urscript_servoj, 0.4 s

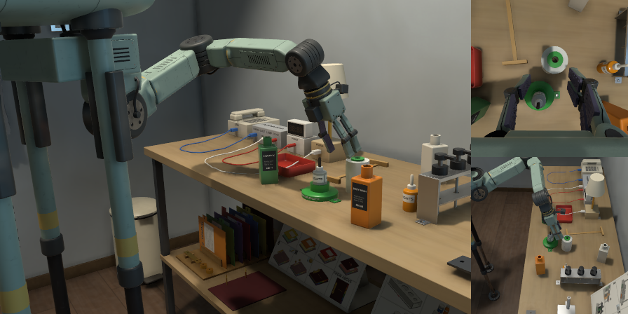R joints -12 107 85 114 95 79 -85, 608 -377 871, 34 -21 -92, -35 -93 9, 67. Torso joints 576. Camera -488 -892 1166, 77 59 -25, 60 -80 -5
servoj([-0.2024, 1.8715, 1.4918, 1.9824, 1.6536, 1.3869, -1.4917])
rq_move(112)
set_torso([0.576])

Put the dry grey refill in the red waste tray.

servoj([-0.3398, 1.8851, 1.4338, 2.3705, 1.9117, 1.4025, -1.6149])
rq_move(129)
set_torso([0.575])
